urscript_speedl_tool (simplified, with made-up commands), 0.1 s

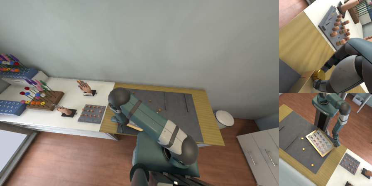R -215 904 294, 7 96 27, -97 0 23, 10, tips 15 29 124, 15 62 125, 7 45 62. Base. Camera 967, 0 83 56, 100 0 0

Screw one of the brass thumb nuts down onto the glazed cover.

speedl(in_tool([0.001, -0.004, -0.003, 0.04, 0.10, 0.06]), a=5)
rq_move(255)
set_thumb([0.000, 0.000, 0.000])
set_index([0.000, 0.000, 0.000])
set_middle([0.000, 0.000, 0.000])
set_base([0.000, 0.000, 0.00])
